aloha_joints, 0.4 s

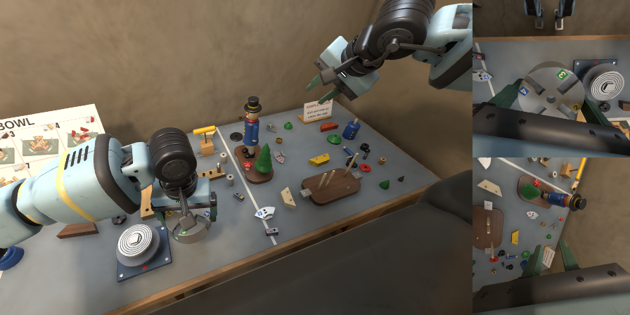R joints 144 74 -120 120 -100 69 -73, 475 -376 321, 58 1 -81, 70 49 51, 33. L joints 85 12 -83 102 76 -98 74, 374 -9 119, 0 3 -100, 24 97 2, 104. Torso joints 505. Base. Head -20 45. Camera 107 -28 572, 66 -24 -71, -35 -94 0
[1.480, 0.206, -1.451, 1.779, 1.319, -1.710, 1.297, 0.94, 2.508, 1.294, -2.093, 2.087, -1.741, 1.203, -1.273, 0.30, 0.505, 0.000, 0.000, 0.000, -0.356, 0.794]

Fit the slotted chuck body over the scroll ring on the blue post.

[1.508, 0.249, -1.469, 1.844, 1.343, -1.696, 1.020, 0.85, 2.509, 1.295, -2.093, 2.089, -1.742, 1.204, -1.272, 0.30, 0.505, 0.000, 0.000, 0.000, -0.354, 0.793]
